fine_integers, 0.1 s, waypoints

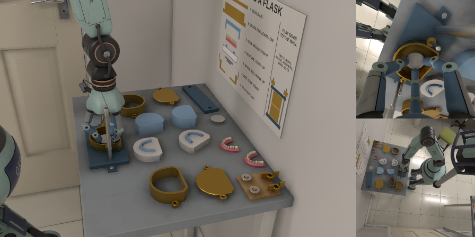R 299 46 38, 0 1 -100, 100 5 0, 28, tips 0 -25 146, 22 13 147, -13 6 146. Base. Camera 245 -788 605, 24 82 -53, 96 -27 3
29886,4621,3835,-21607,-22762,-139,2750,0,-2516,14612,2243,1273,14668,-1291,616,14650,0,0,0

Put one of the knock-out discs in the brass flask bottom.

29798,4643,3619,-21657,-22810,21,1325,0,-1720,14309,1033,591,14169,-187,72,14015,30,22,-3
